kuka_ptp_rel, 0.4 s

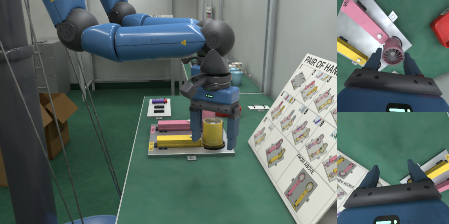R joints 13 14 80 0 -94 -72, 511 -313 908, 0 0 -100, -86 51 0, 78. L joints -27 21 68 0 -89 -24, 509 1 899, 0 1 -100, 78 63 0, 60. Torso joints 828. Base. Camera 462 -999 1201, -7 95 -31, 100 7 -2

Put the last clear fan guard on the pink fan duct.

R: PTP_REL {A1 -0.06, A2 0.39, A3 -0.73, A4 -0.03, A5 0.21, A6 0.06}
L: PTP_REL {A1 0.13, A2 1.32, A3 -6.39, A4 0.05, A5 4.95, A6 -0.11}
L: GRIP(49.2)
